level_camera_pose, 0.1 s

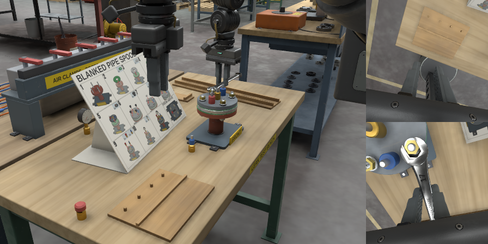R 136 391 1162, 0 100 0, -81 0 59, 17. L -46 223 633, 0 100 0, 36 0 93, 24. Base. Camera 541, 0 42 91, 100 0 0
R534598541500600500419500559017 L488556408500600500536500593024 B500500500

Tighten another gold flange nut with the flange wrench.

R537598544500600500419500559000 L489556408
